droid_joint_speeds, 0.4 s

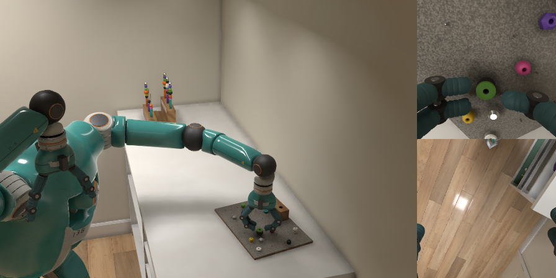R joints 170 100 -91 121 140 -115 4, 278 -284 1166, -1 0 -100, 47 88 0, 126, tips 0 -75 146, 12 74 147, -12 74 147. L joints 101 46 -65 56 -96 91 34, 656 210 832, -1 -1 -100, 100 5 -1, 27, tips 0 22 129, 12 -22 131, -12 -22 131. Torso joints 394. Base. Camera 877 -1078 1772, -27 86 -43, 95 30 0

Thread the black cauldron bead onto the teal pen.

[0.00, 0.00, 0.00, 0.00, 0.00, 0.00, 0.00, 0.00, 0.000, 0.000, 0.000, 0.000, 0.000, 0.000, 0.000, 0.000, 0.000, -0.02, -0.01, -0.01, -0.01, -0.01, -0.03, -0.01, 0.78, 0.000, 0.000, 0.000, 0.000, 0.000, 0.000, 0.000, 0.000, 0.000, 0.000, 0.000, 0.000, 0.000]
